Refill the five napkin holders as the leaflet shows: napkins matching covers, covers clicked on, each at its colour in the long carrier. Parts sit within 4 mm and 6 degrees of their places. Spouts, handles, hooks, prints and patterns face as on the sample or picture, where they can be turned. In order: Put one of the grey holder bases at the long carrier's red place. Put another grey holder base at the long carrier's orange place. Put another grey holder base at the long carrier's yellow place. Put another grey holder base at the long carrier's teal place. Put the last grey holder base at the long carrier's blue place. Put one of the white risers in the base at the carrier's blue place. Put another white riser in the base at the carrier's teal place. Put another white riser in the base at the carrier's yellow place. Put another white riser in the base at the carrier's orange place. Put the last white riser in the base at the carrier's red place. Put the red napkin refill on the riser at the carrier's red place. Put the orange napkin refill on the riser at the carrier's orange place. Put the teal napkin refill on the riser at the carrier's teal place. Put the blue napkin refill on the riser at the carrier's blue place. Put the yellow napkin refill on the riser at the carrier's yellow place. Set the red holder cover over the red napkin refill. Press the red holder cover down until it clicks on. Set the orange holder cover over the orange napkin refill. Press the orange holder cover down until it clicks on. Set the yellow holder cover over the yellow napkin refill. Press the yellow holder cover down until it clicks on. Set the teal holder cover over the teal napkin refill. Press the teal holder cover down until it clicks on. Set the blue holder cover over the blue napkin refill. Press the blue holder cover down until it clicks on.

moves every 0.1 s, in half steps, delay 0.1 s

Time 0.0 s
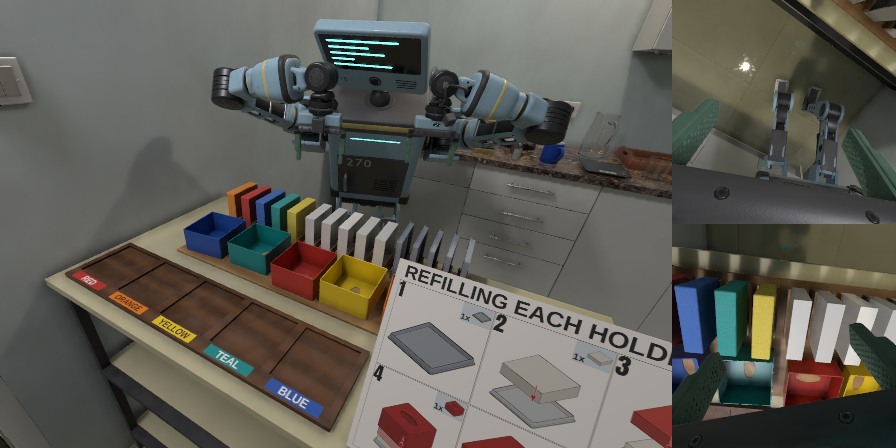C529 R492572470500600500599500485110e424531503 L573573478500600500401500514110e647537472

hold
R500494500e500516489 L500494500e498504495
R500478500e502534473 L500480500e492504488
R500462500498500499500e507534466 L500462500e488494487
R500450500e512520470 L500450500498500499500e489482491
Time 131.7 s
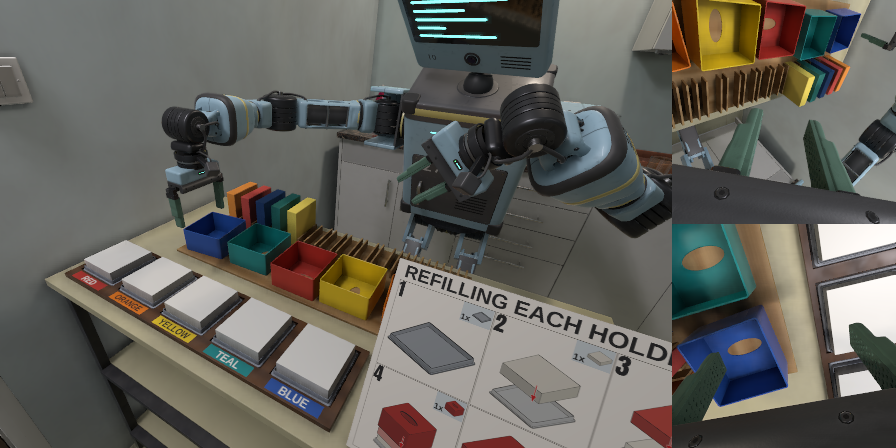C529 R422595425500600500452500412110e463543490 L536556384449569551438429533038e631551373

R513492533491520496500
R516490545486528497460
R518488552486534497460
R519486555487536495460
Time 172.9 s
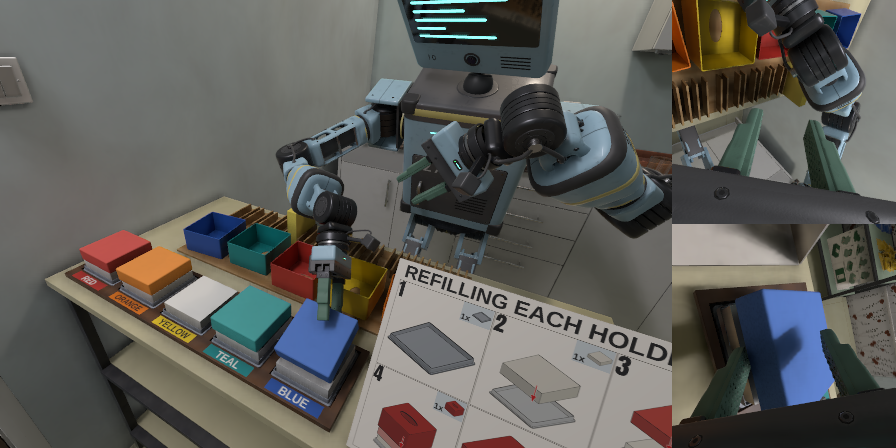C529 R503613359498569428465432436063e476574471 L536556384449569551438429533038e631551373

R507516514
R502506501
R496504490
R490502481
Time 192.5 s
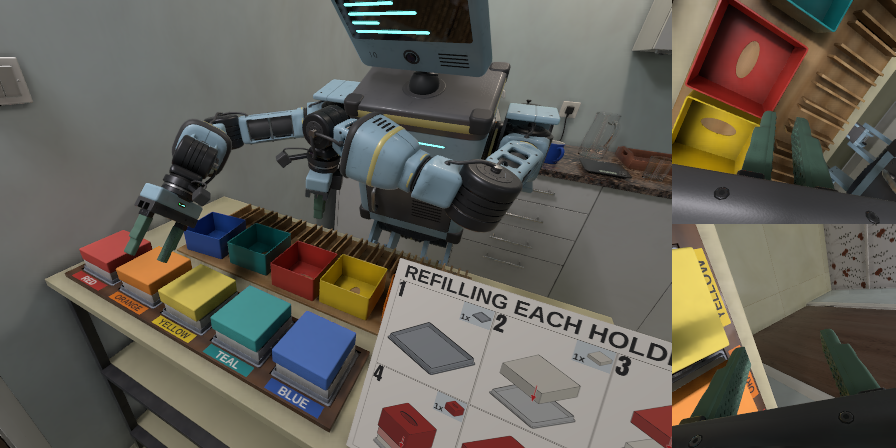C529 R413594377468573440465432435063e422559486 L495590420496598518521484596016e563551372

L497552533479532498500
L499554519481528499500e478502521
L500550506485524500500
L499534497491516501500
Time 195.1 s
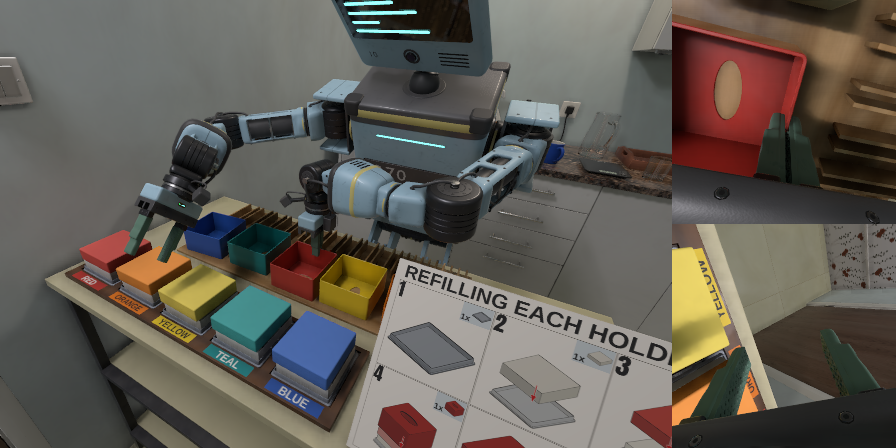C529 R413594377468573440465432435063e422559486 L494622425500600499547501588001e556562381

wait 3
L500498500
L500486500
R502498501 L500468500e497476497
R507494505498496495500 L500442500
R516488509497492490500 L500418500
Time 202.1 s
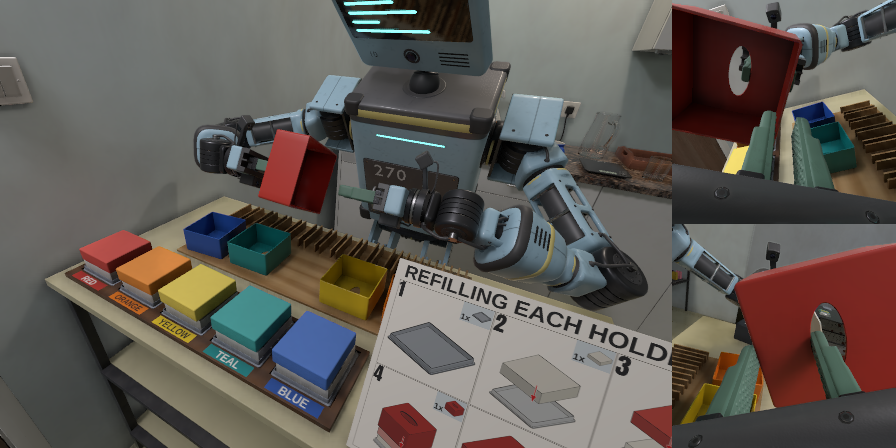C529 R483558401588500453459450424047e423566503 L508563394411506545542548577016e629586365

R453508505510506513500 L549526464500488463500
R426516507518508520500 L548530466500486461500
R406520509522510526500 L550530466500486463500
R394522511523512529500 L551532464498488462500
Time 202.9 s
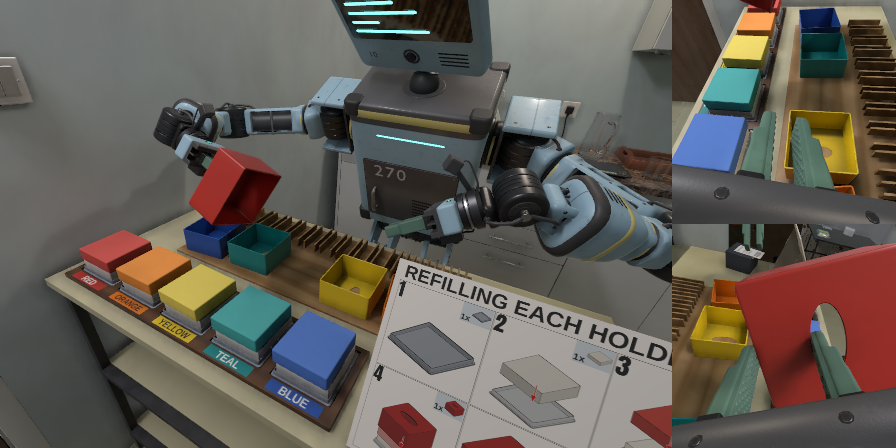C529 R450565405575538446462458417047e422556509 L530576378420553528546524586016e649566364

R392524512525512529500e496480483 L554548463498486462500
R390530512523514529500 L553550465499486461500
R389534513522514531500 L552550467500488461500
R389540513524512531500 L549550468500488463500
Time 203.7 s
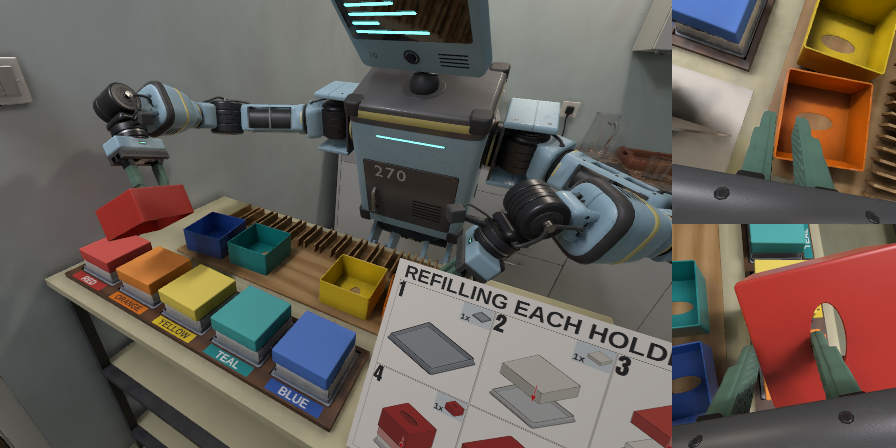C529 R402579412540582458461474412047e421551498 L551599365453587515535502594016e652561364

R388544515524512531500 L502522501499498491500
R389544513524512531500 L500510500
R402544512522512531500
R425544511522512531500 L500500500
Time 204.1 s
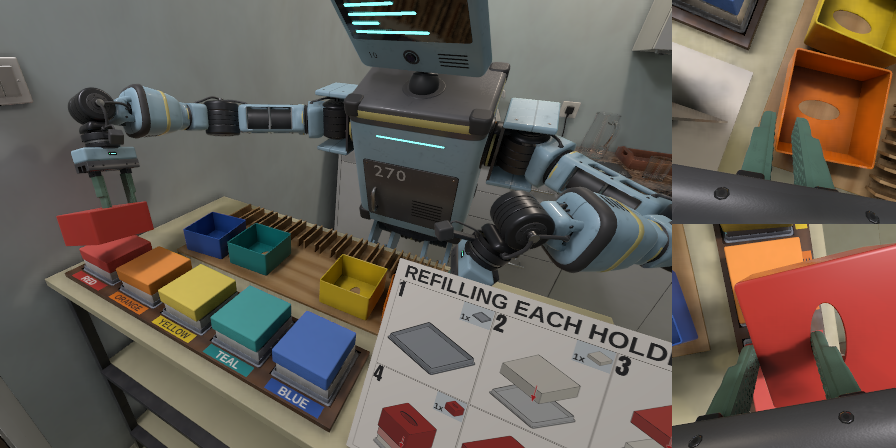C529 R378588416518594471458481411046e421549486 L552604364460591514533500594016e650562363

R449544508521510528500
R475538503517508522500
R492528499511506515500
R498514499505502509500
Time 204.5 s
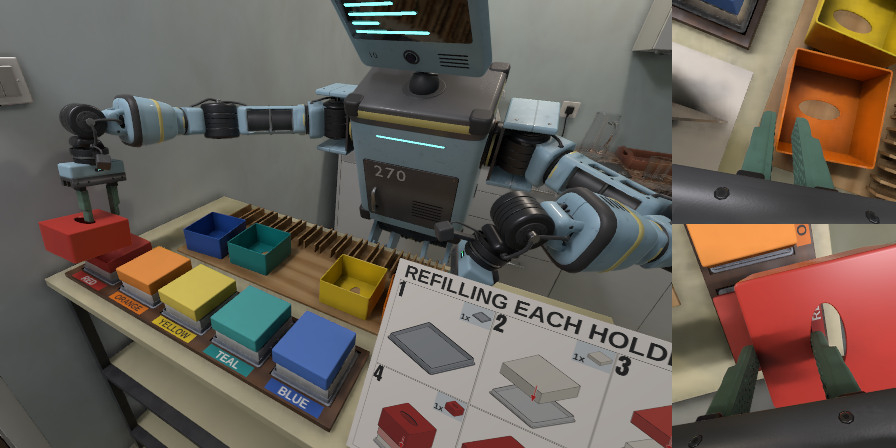C529 R366597418497599485454486413046e422550480 L552604364460591514533500594016e650563363

hold
R500502500
hold
hold
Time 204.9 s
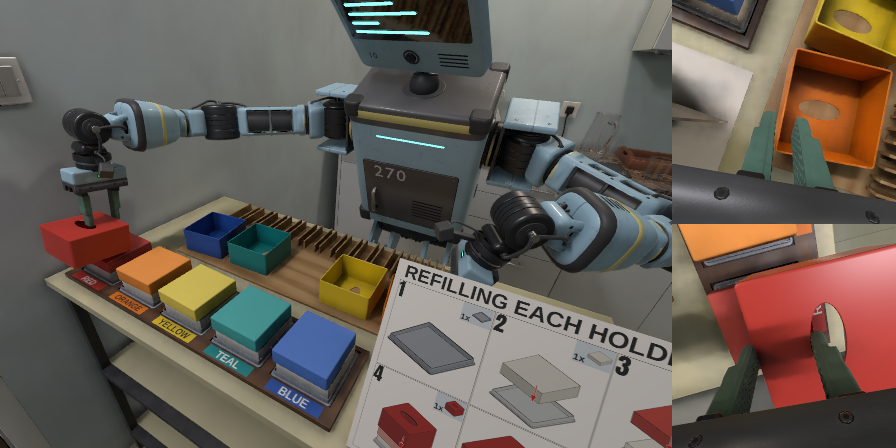C529 R366598418493599488453486413046e422551481 L552604364460591514533500594016e650563363

hold
R506498513503500497500
R513498527509500495500
R517496543512500492500
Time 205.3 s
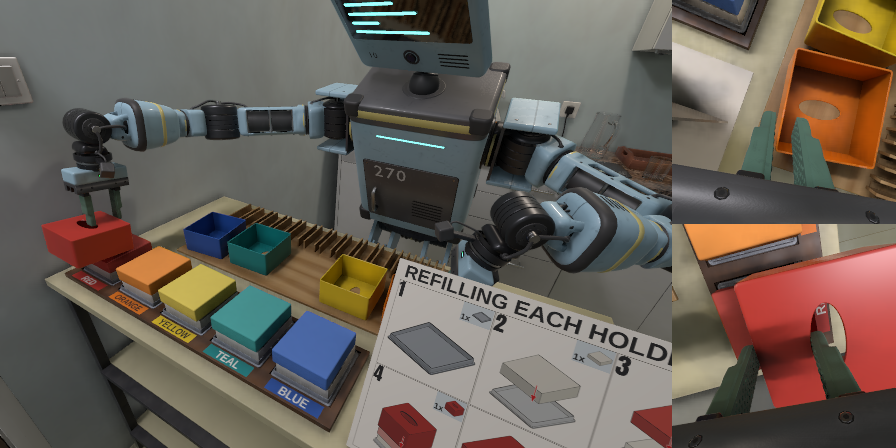C529 R367598420495599490453488412047e422551481 L552604364460591514533500594016e650563363

R520496551515500491500
R516498541512500492500e496490520
R510502523509500495500
R503506508
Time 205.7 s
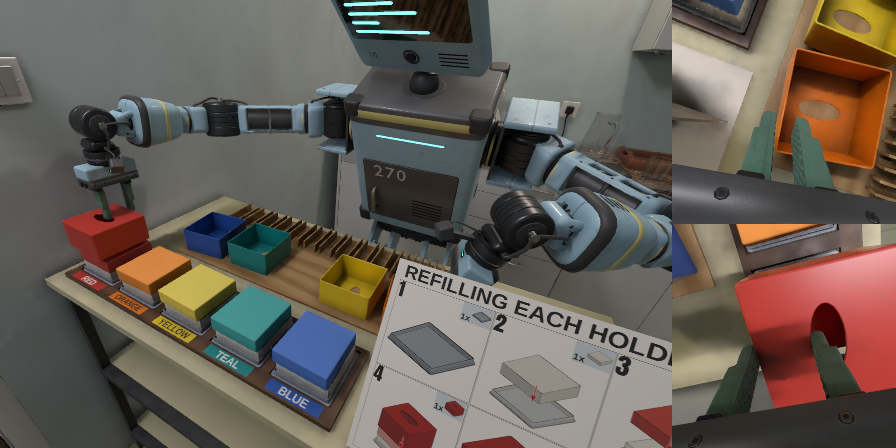C529 R370598429501600498453499412047e421550487 L552604365460591514533500594016e650562363

R501514503
R500518500
R500522500
R500524500
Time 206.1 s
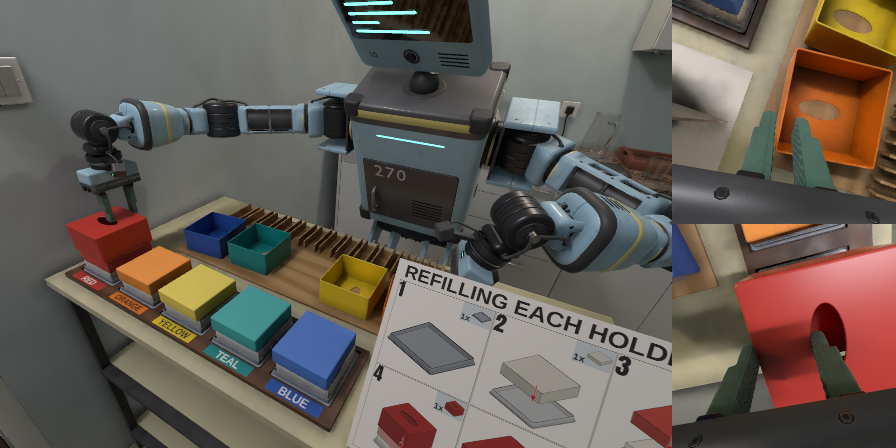C529 R371601429501600500453500412046e421550487 L552604364460591514533500594016e650562363

R500522500
R500518500
R500516500
R500512500
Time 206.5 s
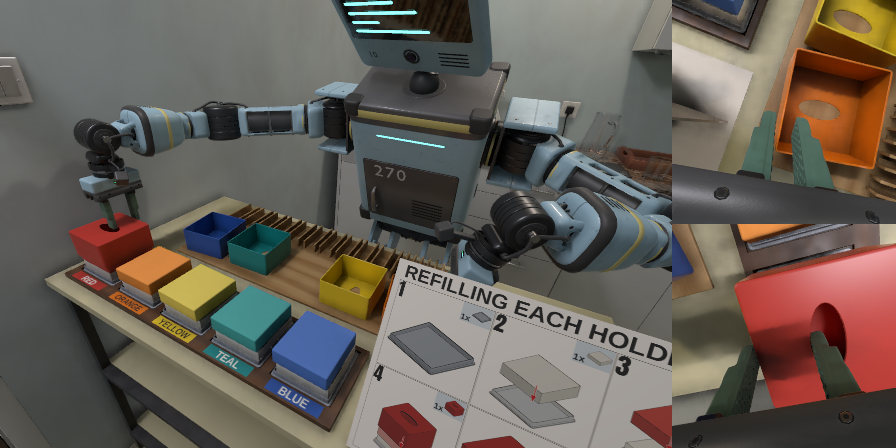C529 R371606429501600500453500412046e421552487 L552604364460591514533500594016e650562363

hold
hold
hold
R502510501499500504500
R506520502497500507500
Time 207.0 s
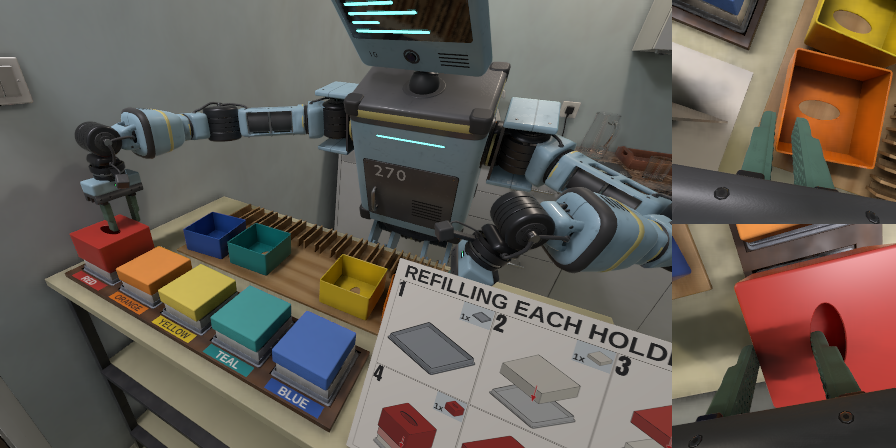C529 R371607429501600500453500412047e421553487 L552604364460591514533500594016e650562363

R507524503497500507500
R508522501497500507500
R504520501
R502518501
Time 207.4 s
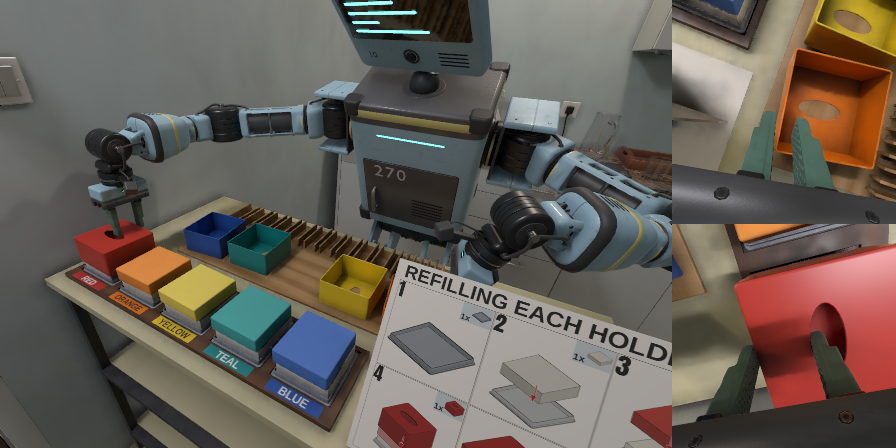C529 R372611430496600498453496412046e421554492 L552604364460591514533500594016e650562363

R494510498
R489506496
R486506497503500493500
R491508496503500486500
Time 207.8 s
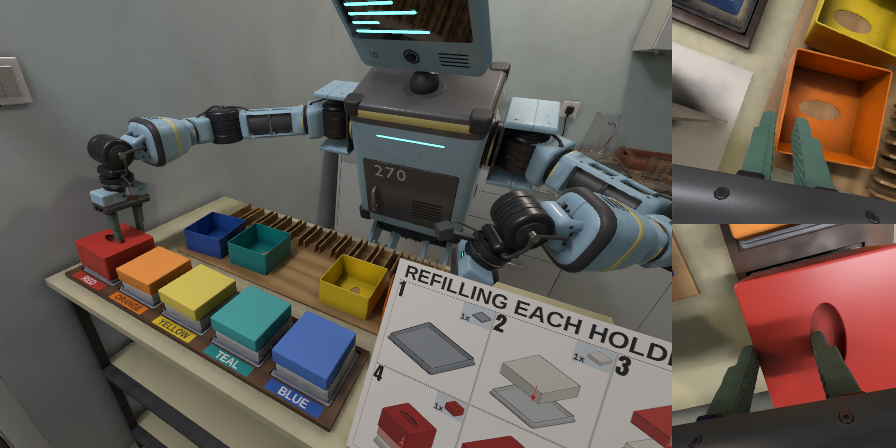C529 R371614429495600497453496412047e421555491 L552604364460591514533500594016e650562363

R499508497
R504506500501500498500
R503504503
hold
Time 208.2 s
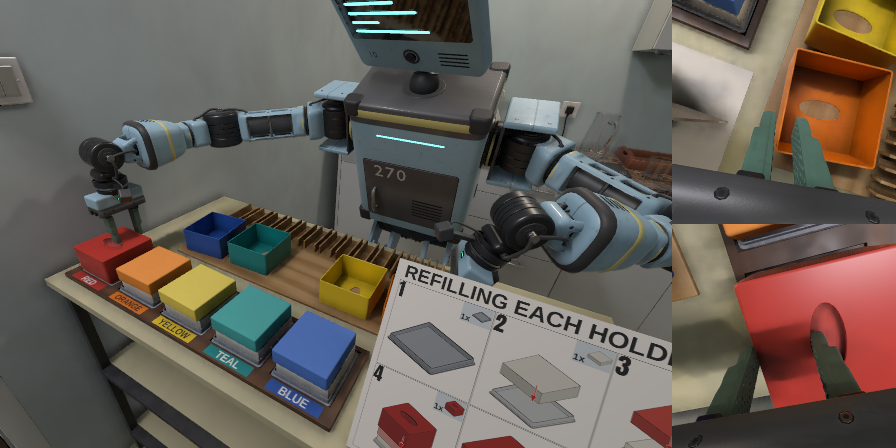C529 R370616429501600499453500412047e422556486 L552604364460591514533500594016e650562363

R500500500
hold
R500500500500500500510
R500500500500500500505
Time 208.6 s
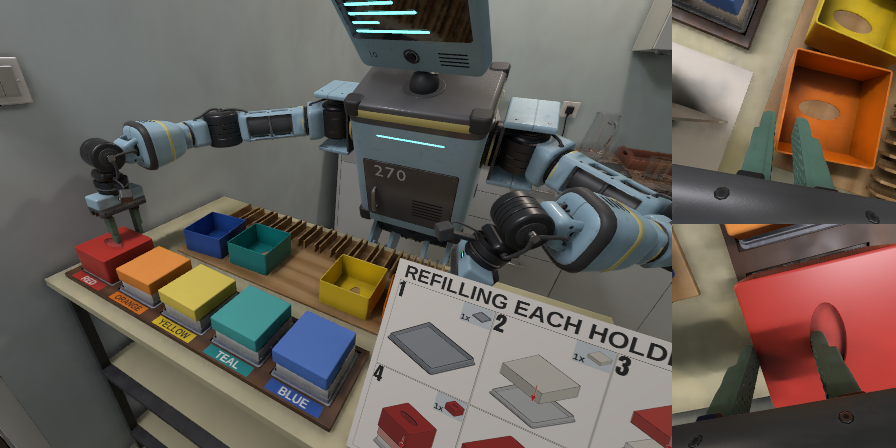C529 R371616429502600499453500412049e422556486 L552604364460591514533500594016e650562363

R500498500
R498488495
R494480489
R486486471501500503500
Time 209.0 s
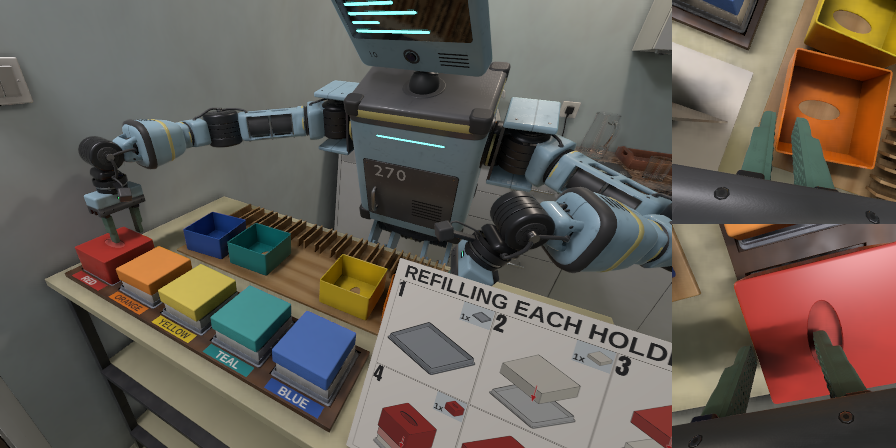C529 R370614428502600499453500412052e422556486 L552604364460591514533500594016e650562363

R479498457
R483508461
R490512477
R494516493
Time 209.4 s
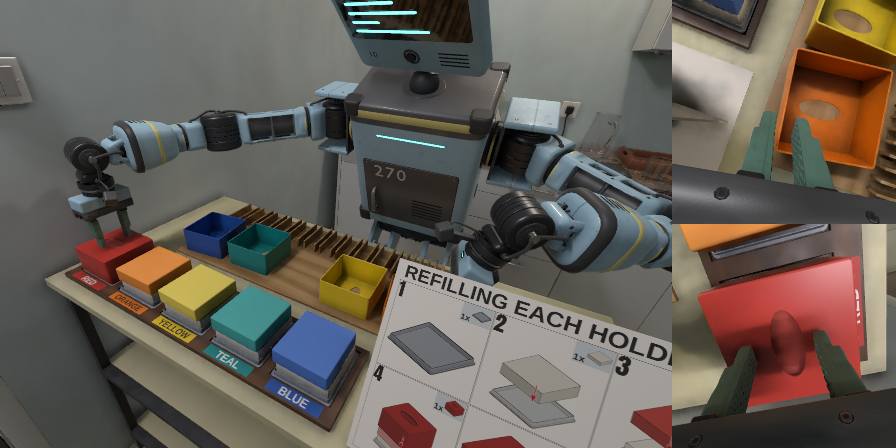C529 R367614421501600500453500412052e425555472 L552605364460591514533500594016e650562363

R498516499
R500520500
R498526499
R497530501
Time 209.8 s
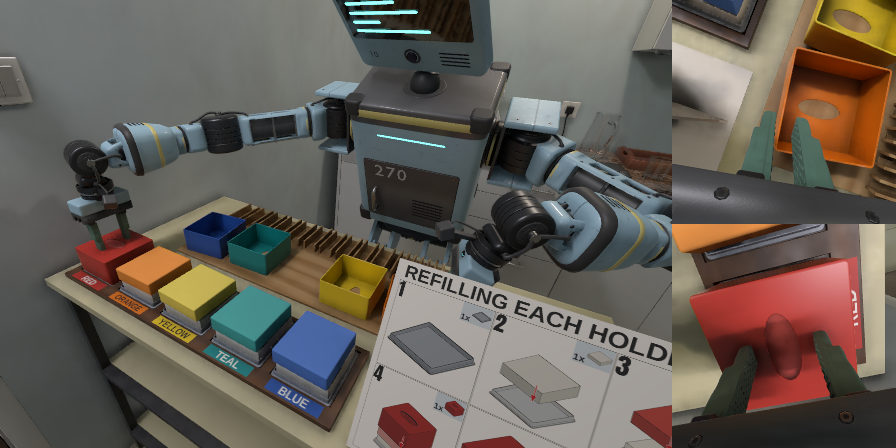C529 R366615421500600500453500412051e426555469 L552604365460591514533500594016e650562363

R497534501
R497536501
hold
hold
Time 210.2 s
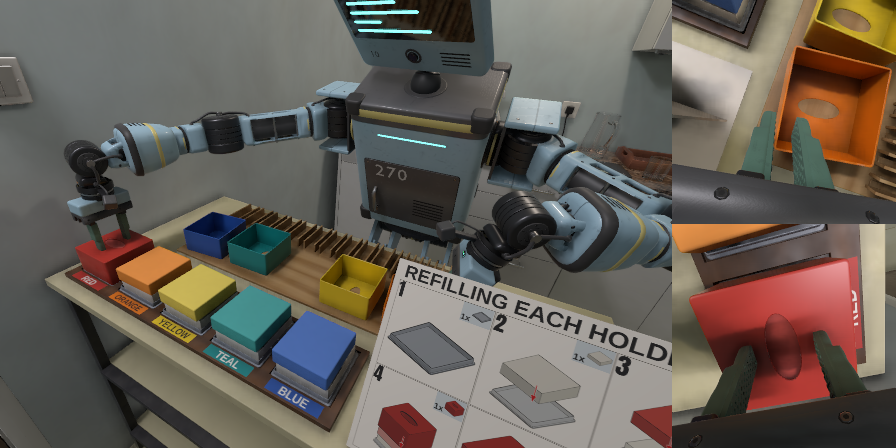C529 R366615421500600500453500412051e427556467 L552604365460591514533500594016e650562363

R497524501 L496510499
R497510501 L496522499
R497484501 L498536499501498498500
R498456499 L500544500e505508504
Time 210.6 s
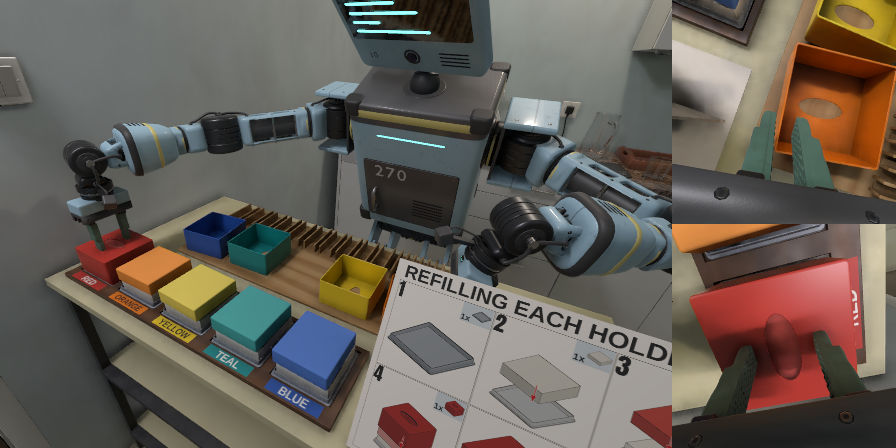C529 R366615421500600500453500412051e426556468 L552608365460591514533500594016e650563363

R500436500 L503548503
R507438499 L504546501
R533446492502500490500 L500544500
R564452480502500479500 L498538499
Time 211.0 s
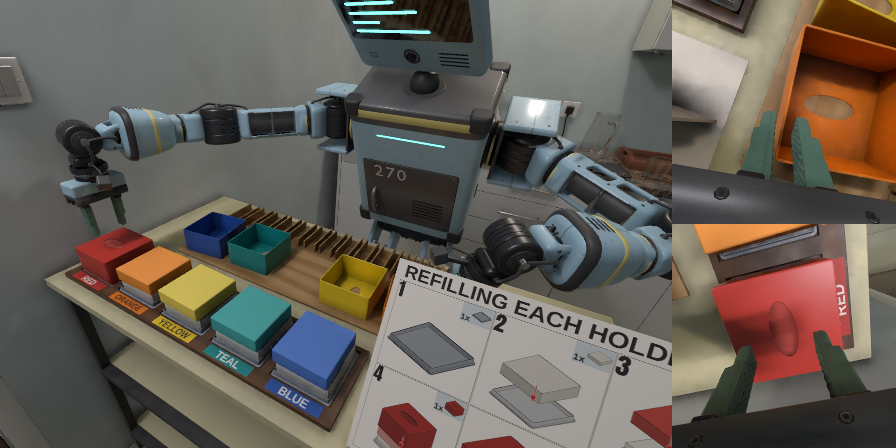C529 R367603420501600500453500412052e425551471 L553618365461591514533500595016e651566364

R588452473500500472500 L501526498
R602450472502500468506 L500514500
R607448470501500466500 L500506500
R610450469501500466500 L500502500500500500484
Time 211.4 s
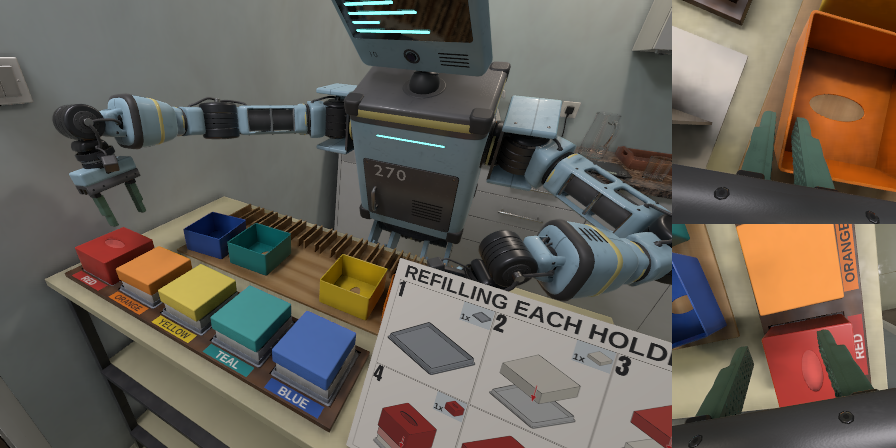C529 R387592415521598501454511412058e424548472 L552622365461591514533500595016e650569365

R607450470501500466500
R608448468501498466500e503488493
R610452467502498464500e504482495
R612456468502500464500e502488494
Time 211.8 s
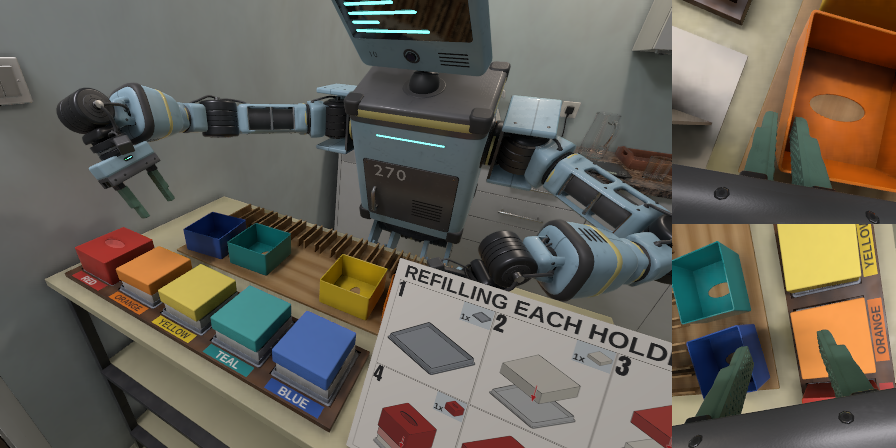C529 R409581408544590501458522412058e425547472 L552622365461591514533500595006e650569365

R612464468502502464500e502506490
R615466466502500462500e504512489 L500500500
R616470465502500462500 L500488500
R616470465500500461500 L500468500
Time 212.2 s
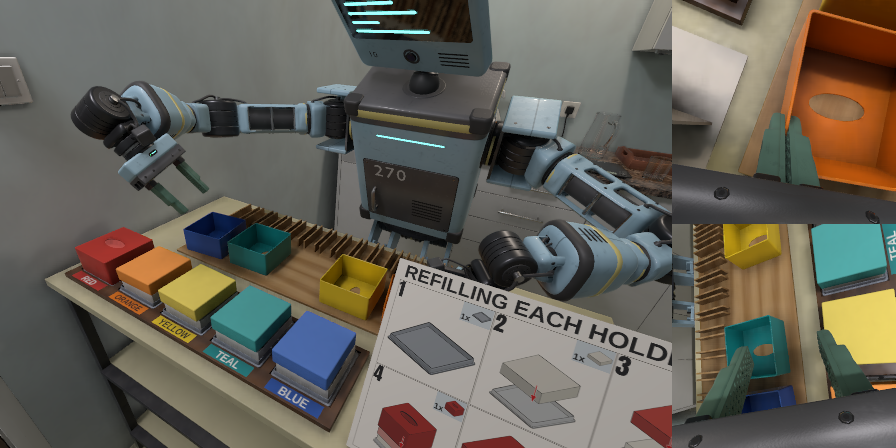C529 R434574401566575503466533412058e425546470 L552622365461591514533500595002e650569365

R616468465500500461500 L500440500
R613472466502500462500 L501418503
R604478471502502464500 L499402502499500502500e499458491
R593486479501502466500 L495400502500502504500e497456490
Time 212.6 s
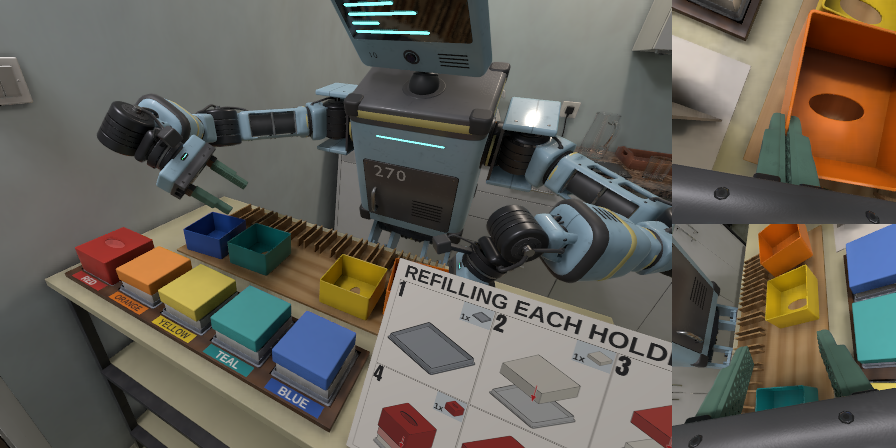C529 R458567393583555503476542413058e427551466 L552608365460591514532500595002e651565364

R574498489501500470500 L485416505497504512500
R555506496501500477500 L475440507492506520500
R531506497499502487500 L466458510488506530500
R512504498 L459468511488508534500
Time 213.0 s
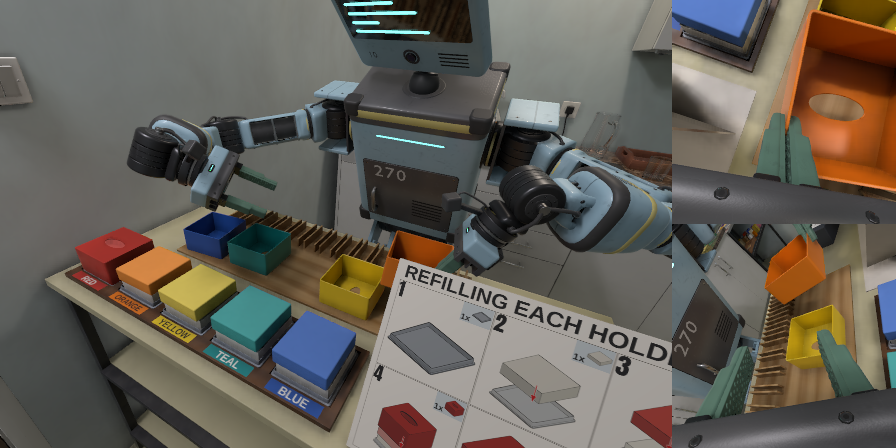C529 R472567391592538503484546413058e428558465 L548592366451586511535508593002e651558363

R502502501501500498500 L458474513488508536500
L459474511485508537500
R500500500500500500500 L459474511485508537500
L459472511487510538500
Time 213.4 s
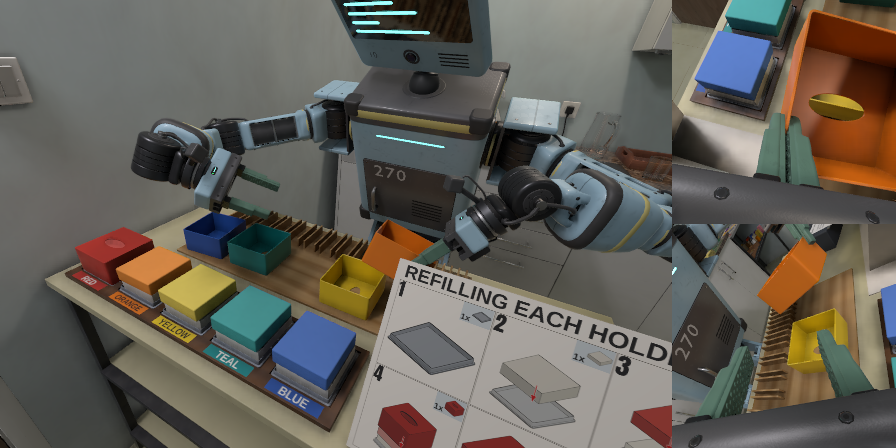C529 R473567391593537503484547413058e428559465 L539586369430571507536527589002e653561364

L461472512488510536500
L461472512486508535500
L460472514485508537500
L460474514487508538500
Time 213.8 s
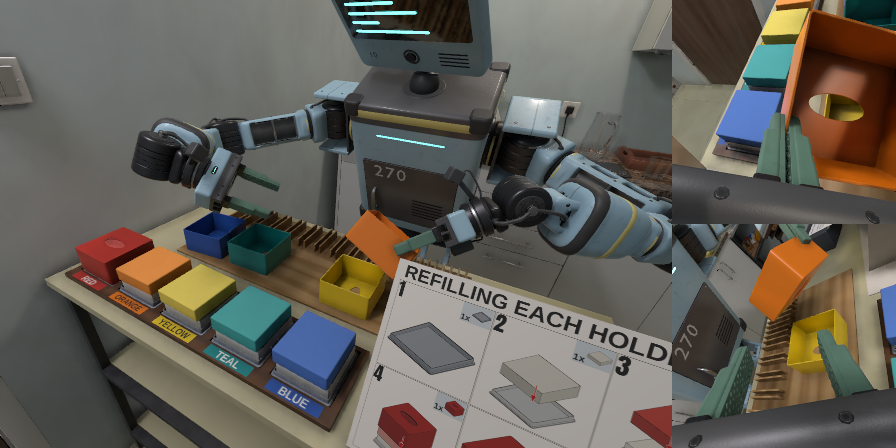C529 R473567391593537503484546413058e428559466 L531580371414551506532545583002e653565366

L462476513488508536500
L462478513486508535500e488526502
L462480513485508537500
L464482516487508538500
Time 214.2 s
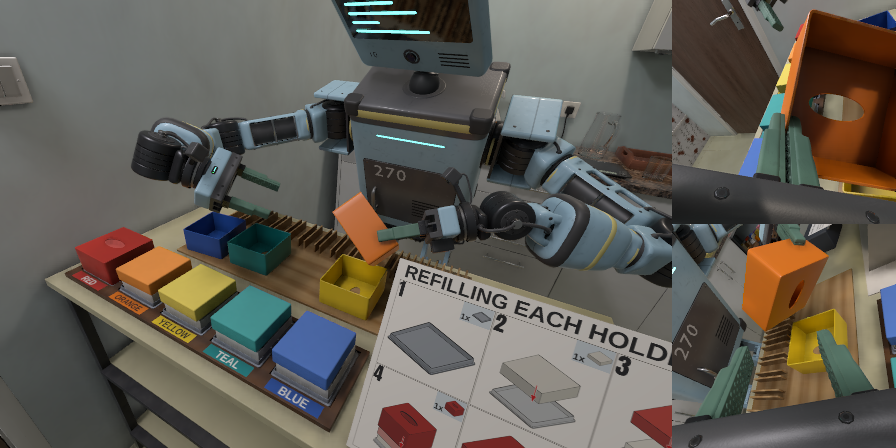C529 R473567391593537503484546413058e428559466 L522575374404527508523561576002e651571366

L464486516488508536500
L464484514486508535500
L466484514486508535500
L465484516486508535500
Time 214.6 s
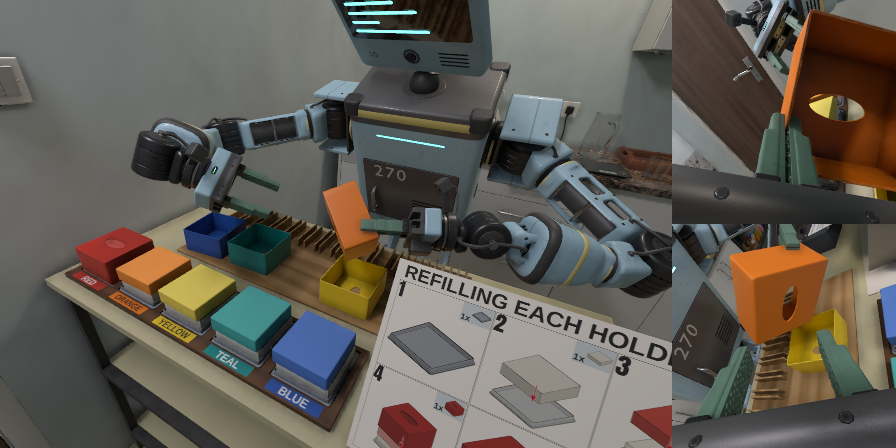C529 R473567391593537503484546413058e428559466 L514571378401501513509573568002e646579367

L465484516485508537500
L466484514487508538500
L468484515488508536500
L470484516486508535500
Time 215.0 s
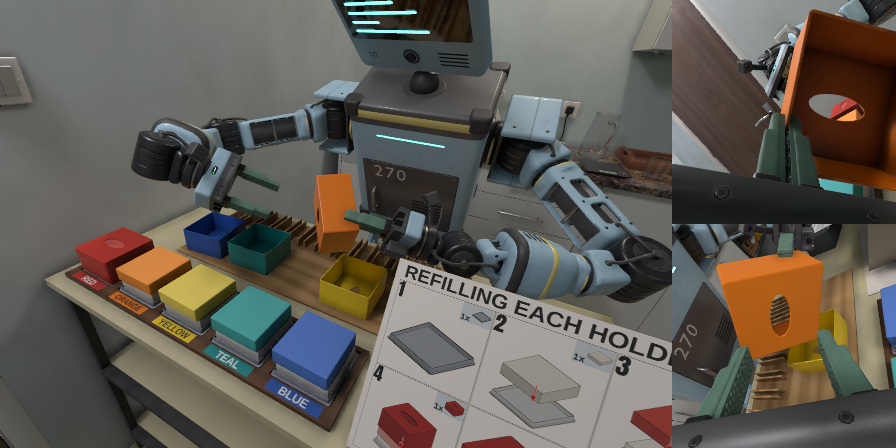C529 R473567391593537503484546413058e428559466 L507568381405476520492580559002e637580364

L469484518486508535500
L470482516488508536500
L472482515489508532500
L478486513489506528500
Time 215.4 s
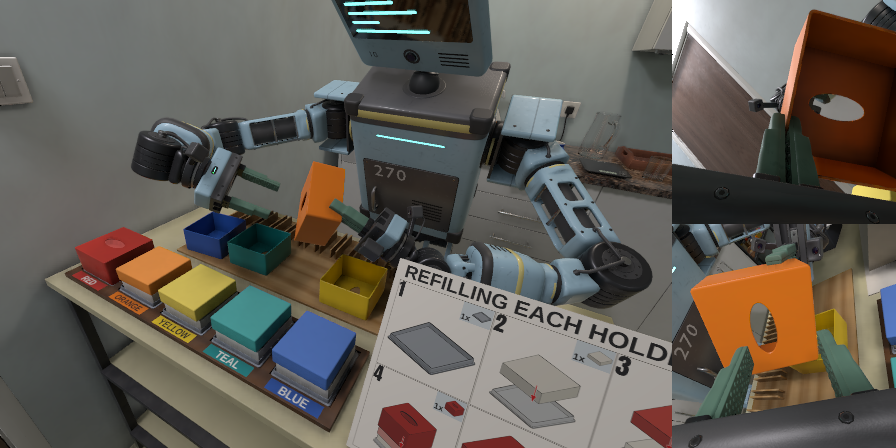C529 R473567391593537503484546413058e428559466 L500564385416455529475581552002e625583363

L485490509493504519500
L491494505496502509500
R500500500
hold
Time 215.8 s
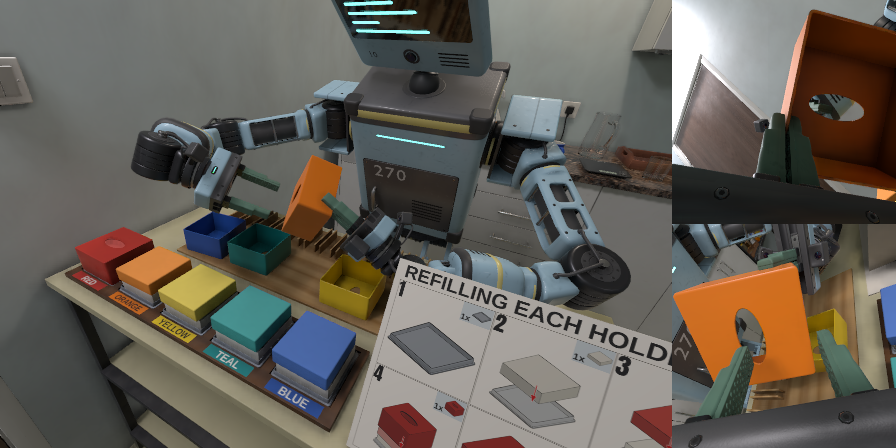C529 R473567391593537503484546413058e428559466 L498563387423447534467581549002e617584363

hold
R509504499
R520508499
R529512499502500501500
R534514501504500501500
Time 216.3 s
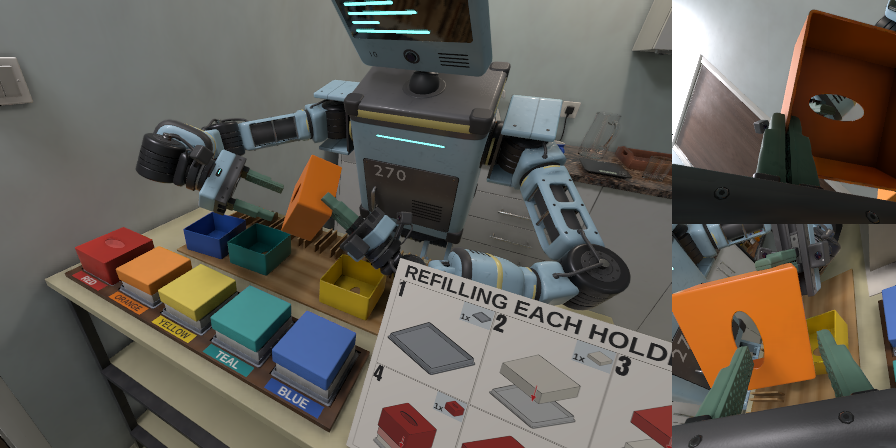C529 R476568391593537503484547413058e428559466 L498563387422447534467581549002e616584363

R532514500e500500500
R525510502
R516506502
R508504501
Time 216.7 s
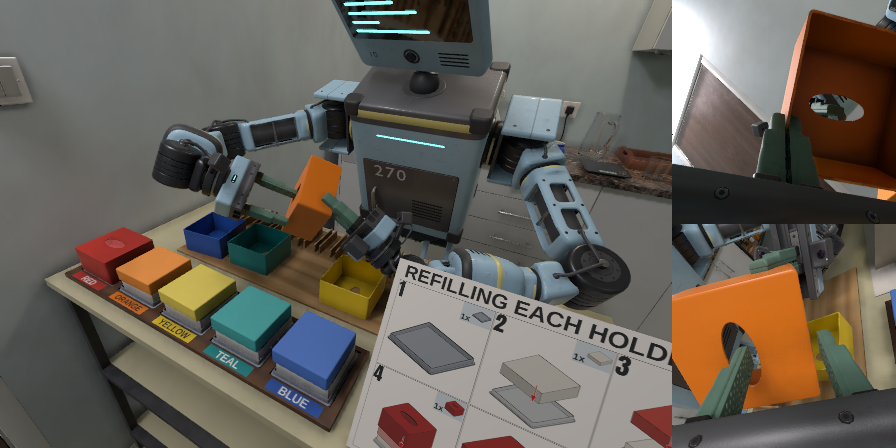C529 R482571391592538504484548414058e428560466 L498563387422447534467581549002e617584363

hold
hold
R500500500500500500485
hold
hold
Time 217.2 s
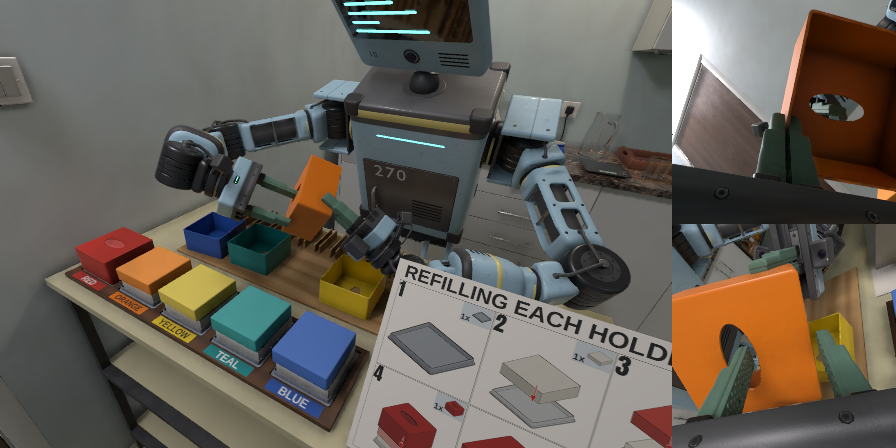C529 R482571391592538503484548414049e428560466 L498563387422447534467581549002e617584363

hold
hold
R500500500500500500494
hold
hold
L500500500500500500515
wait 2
